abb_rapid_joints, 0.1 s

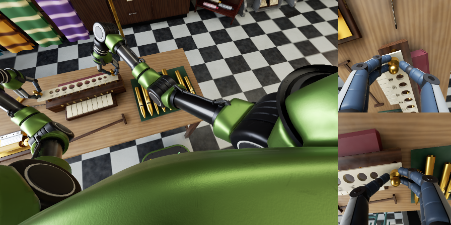R joints -29 50 60 34 -89 124, 646 164 150, -1 -1 -100, 2 -100 1, 18, tips 0 -18 144, 12 16 146, -12 17 146. L joints 37 41 77 32 -92 132, 620 562 150, -1 0 -100, 95 -32 -1, 16, tips 0 17 144, 12 -15 145, -12 -16 146. Torso joints 551. Base. Head -16 68. Camera 90 -12 751, 35 -10 -93, -28 -96 0
T_ROB_R: MoveAbsJ [-29.1,49.8,59.5,34.2,-88.5,123.6], vmax, fine, tool0;
T_ROB_R: g_MoveTo 17.6;
T_ROB_R: Set_thumb [0.0,-18.2,144.5];
T_ROB_R: Set_index [11.5,16.0,145.7];
T_ROB_R: Set_middle [-11.5,17.0,146.2];
T_ROB_L: MoveAbsJ [37.4,40.6,76.9,31.8,-92.5,132.3], vmax, fine, tool0;
T_ROB_L: g_MoveTo 15.9;
T_ROB_L: Set_thumb [0.0,17.3,143.8];
T_ROB_L: Set_index [11.5,-15.2,145.5];
T_ROB_L: Set_middle [-11.5,-16.3,145.9];
Set_torso [550.9];
Set_base [0.0,0.0,0.0];
Set_head [-16.0,68.2];

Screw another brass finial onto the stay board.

T_ROB_R: MoveAbsJ [-31.8,44.3,70.0,16.5,-77.7,155.9], vmax, fine, tool0;
T_ROB_R: g_MoveTo 2.3;
T_ROB_R: Set_thumb [0.0,-11.2,142.5];
T_ROB_R: Set_index [11.5,12.0,144.7];
T_ROB_R: Set_middle [-11.5,10.0,144.2];
T_ROB_L: MoveAbsJ [38.6,47.1,64.8,42.3,-107.7,103.5], vmax, fine, tool0;
T_ROB_L: g_MoveTo 1.1;
T_ROB_L: Set_thumb [0.0,6.3,139.9];
T_ROB_L: Set_index [11.5,-7.2,142.5];
T_ROB_L: Set_middle [-11.5,-7.9,142.6];
Set_base [-0.1,-0.2,0.0];
